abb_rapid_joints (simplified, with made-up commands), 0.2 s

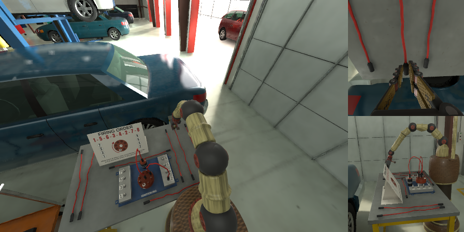R joints 7 42 32 68 5 20 -11, 778 -81 64, 30 0 -96, 1 100 0, 17. Torso joints 387. Base. Camera 59 164 1013, 66 -23 -72, -32 -95 0
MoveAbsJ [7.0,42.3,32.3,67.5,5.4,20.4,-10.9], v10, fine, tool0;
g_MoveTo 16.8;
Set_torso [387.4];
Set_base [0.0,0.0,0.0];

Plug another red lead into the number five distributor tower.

MoveAbsJ [7.0,42.0,32.4,67.7,5.5,20.3,-11.1], v10, fine, tool0;
g_MoveTo 0.0;
Set_base [0.1,0.0,0.0];
